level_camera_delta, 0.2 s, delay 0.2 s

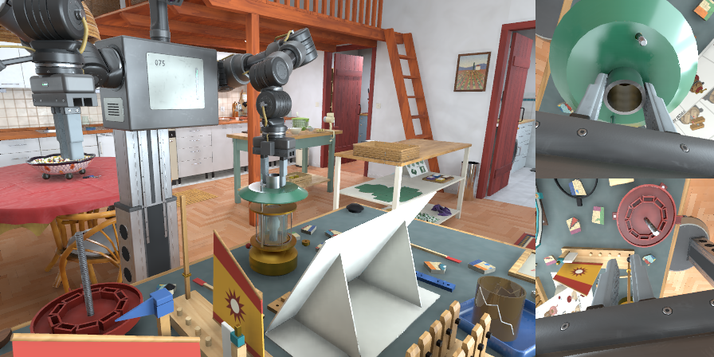R -325 89 548, 0 100 0, -83 0 56, 15. L 17 231 908, 0 100 0, 86 0 -51, 43. Base. Camera 490, 0 24 97, 100 0 0

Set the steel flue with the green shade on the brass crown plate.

R500500500 L498527500500500500490 B500500500
